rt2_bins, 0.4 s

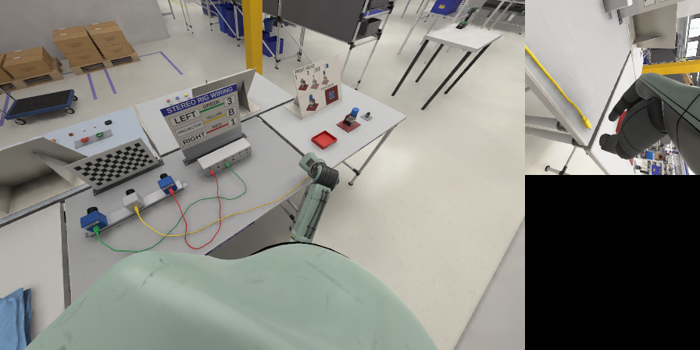R 665 118 76, 60 -24 -76, 37 93 0, 14, tips 20 32 148, 20 80 150, 8 52 89, -13 48 80. Base. Head 34 54. Camera 91 40 748, 49 32 -81, 55 -83 0

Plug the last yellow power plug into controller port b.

0 137 134 102 138 125 125 223 128 128 128 128 128 128 128 128 128 128 128 128 128 128 128 128 128
